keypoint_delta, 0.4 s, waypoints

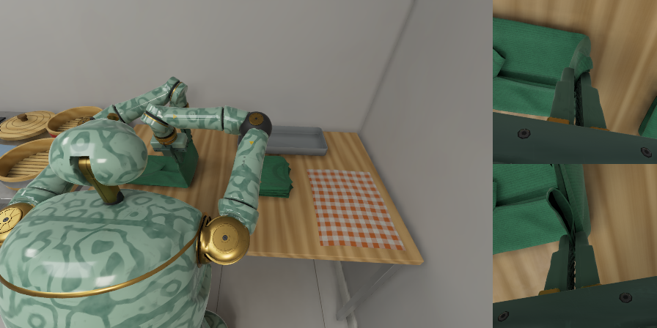R -242 561 632, 6 97 22, 100 -5 -6, 4. L -236 561 769, 3 100 6, 100 -3 -6, 4. Base. Camera 700, 1 68 74, 100 -1 0

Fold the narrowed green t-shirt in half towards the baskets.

R499500500503500500494500500 L498500500506500501497500501 B500605498
